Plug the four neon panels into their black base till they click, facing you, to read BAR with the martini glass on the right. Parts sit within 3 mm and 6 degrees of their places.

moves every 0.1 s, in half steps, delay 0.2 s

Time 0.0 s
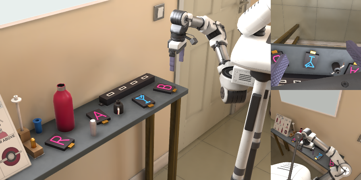C528 R548679640500600499454499411110e604658700

hold
B503503500
B512511500
B523521500
B533529501
B537534501
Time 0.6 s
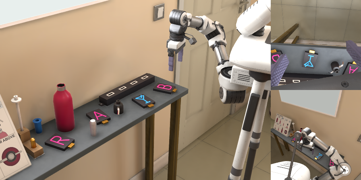C528 R545679639499600499454499411110e602658699

B537534501
B532529500
B523521501
B512510500
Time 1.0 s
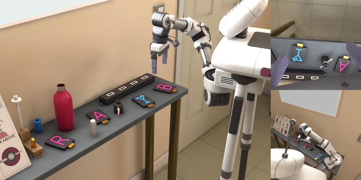C528 R525679633500600499455499411110e584658694

hold
hold
hold
hold
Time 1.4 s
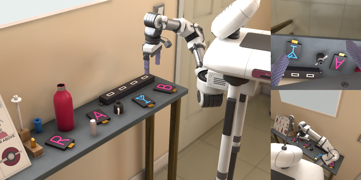C528 R519679632500600499455499411110e575658692

hold
hold
R494506501500502500500
R482514504498506502500
R458534506495512505500
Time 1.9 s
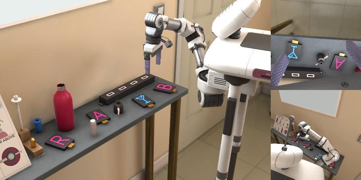C528 R519679632500600499455499411110e576658692

R433552510492520510484
R412568508488530519500
R400576502487536525500e472552524
R396576491486540529500e466556523
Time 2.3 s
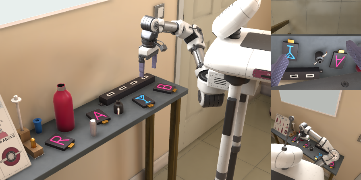C528 R511686633496600496447495415110e574661693

R396574479484542530500e455562519
R399568466482544530500e449558512
R403564457479546529500e449542502
R406558448478546523500e449520492
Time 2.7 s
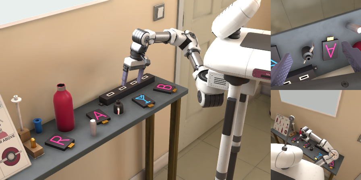C528 R491701631477597490429476433094e567671697

R409552443475548519500e443508481
R412546438472550514500
R416544438471552510500
R418540439470552504500
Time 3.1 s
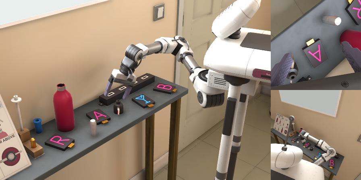C528 R472713621458590487418457464094e555677696

R418536439470554502500
R418532441469558498500
R421530443468560494500
R424528448468562492500e422518440
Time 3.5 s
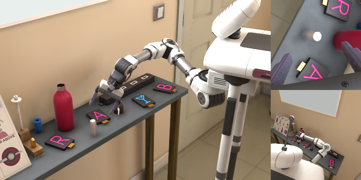C528 R455722608451586486413451505094e540677688

R423526453469566490500e426522438
R424524456469568488500
R425520462471570488500
R428520470473572487500
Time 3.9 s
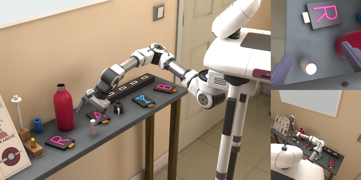C528 R440729598451586489423462551094e525680676

R430520476475572487500
R429518482477574486500
R428516488479576488500
R428516496483576489500
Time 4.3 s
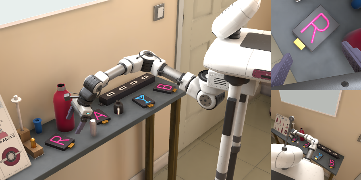C528 R425734591456590496455482588094e512683661

R430516506484574491500
R434516516486572493500
R437516521489568494500
R450516523493554495500
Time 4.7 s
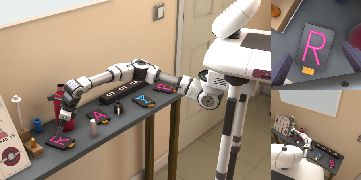C528 R411738590464593506505495600094e503687643

R464514522493538497500
R479508517496520499500
R491506508500508500500
hold
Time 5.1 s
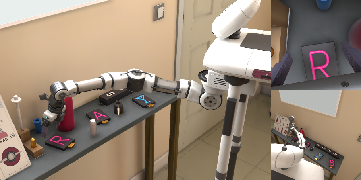C528 R401741594472595513543500590094e499691626

hold
R498500502
hold
hold
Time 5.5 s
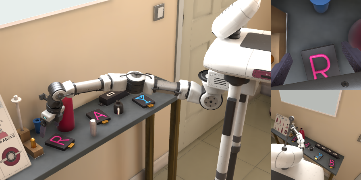C528 R400742595472595514546500589094e499692624

R500506498
R498514498500500498500
R498528498
R498538498
